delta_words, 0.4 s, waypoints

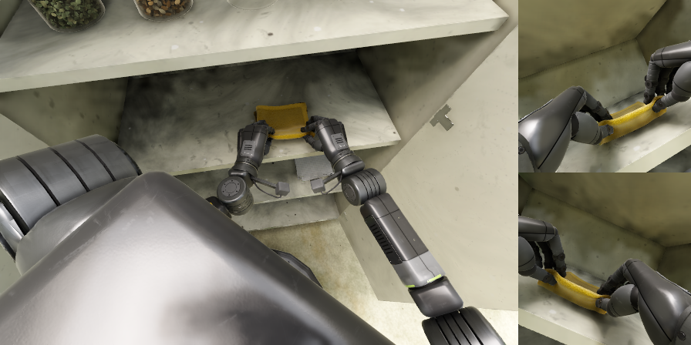R 112 528 398, -41 65 64, -8 -72 69, 3, tips 14 34 126, 20 52 126, 4 53 126, -13 47 122, -28 49 110. L 12 530 392, 34 65 68, 0 73 -69, 3, tips 14 -36 125, 21 -53 126, 4 -54 127, -12 -48 120, -28 -49 109. Camera 1340, -3 89 46, 100 3 0

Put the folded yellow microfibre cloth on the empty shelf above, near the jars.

R right 1 down 18 near 24 tipaway 1 close 3t505534485i500482492m501491495r500500500l500500500 L right 1 down 17 near 24 tipaway 1 close 3t504469486i499519492m501513494r500501500l500499500
